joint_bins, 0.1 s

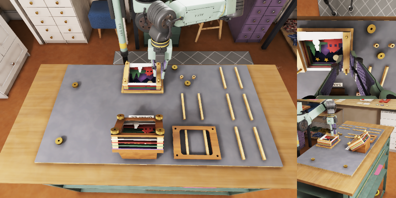R joints -67 104 60 133 61 99 121, 531 -23 939, 5 -1 -100, 24 97 0, 17. Torso joints 577. Base. Camera 997 -160 1508, -52 10 -85, 22 98 -2

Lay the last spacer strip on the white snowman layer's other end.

128 128 128 128 128 128 128 69 128 128 128 128
